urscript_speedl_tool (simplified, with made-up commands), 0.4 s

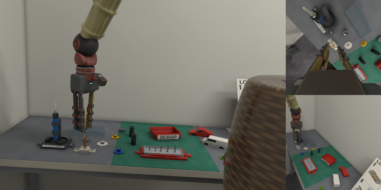R -187 296 804, 0 100 -1, 55 1 84, 32. Camera 1197, 2 21 98, 100 -7 0

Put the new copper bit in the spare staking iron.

speedl(in_tool([0.000, -0.004, 0.093, 0.00, 0.00, 0.00]), a=5)
rq_move(202)
